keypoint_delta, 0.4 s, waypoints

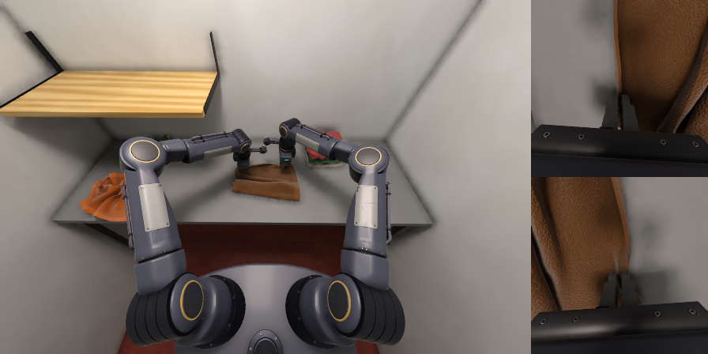R 80 652 574, -8 100 1, 1 -1 100, 6. L -94 650 575, 1 96 29, -1 30 -96, 4. Base. Head 0 52. Camera 1468, 0 79 61, 100 0 0

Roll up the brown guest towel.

R500502473502500543502488550 L502505484495493526495483532 B500499500 E501499
